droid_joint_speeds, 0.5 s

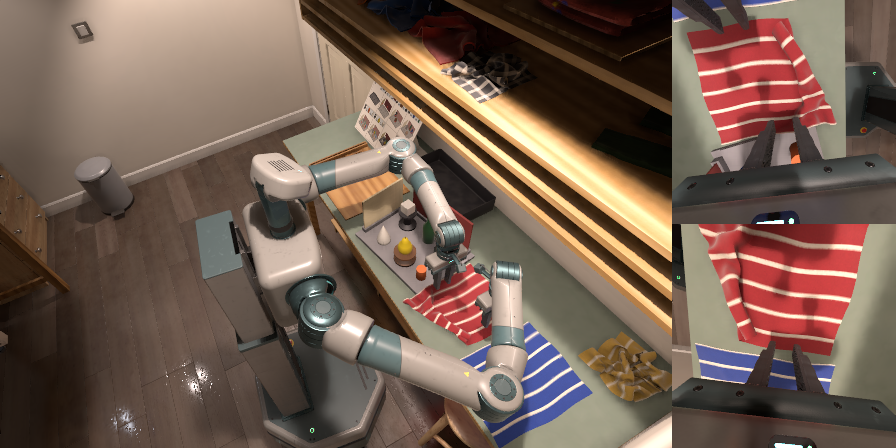R joints 76 45 -83 104 80 -90 -39, 595 -253 62, 0 0 -100, 99 13 0, 32. L joints 90 6 -98 100 89 -82 11, 512 -83 88, -1 0 -100, -99 -13 1, 33. Torso joints 647. Base. Camera 55 -753 1318, 13 65 -75, 94 -31 -11

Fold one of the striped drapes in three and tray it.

[0.00, 0.00, 0.00, 0.00, 0.00, 0.00, 0.00, 0.75, -0.04, 0.07, -0.05, -0.16, -0.02, 0.06, -0.23, 0.74, -0.001, 0.000, 0.000, 0.000]
